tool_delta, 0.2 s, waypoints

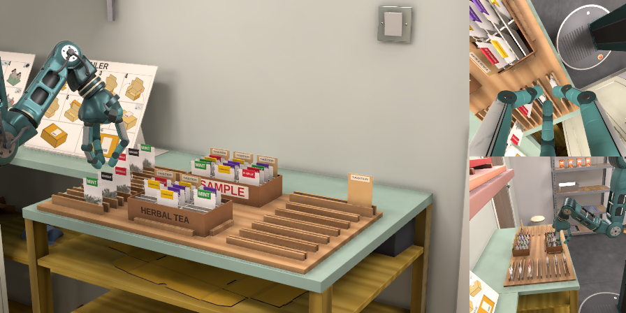R -302 477 1701, 1 100 -1, -100 1 6, 19, tips 0 -18 153, 15 9 152, -16 9 152. Base. Camera 614, 0 27 96, 100 1 0

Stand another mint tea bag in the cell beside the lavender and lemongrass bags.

R490525498499499499501i500500500m500500500 B500500500
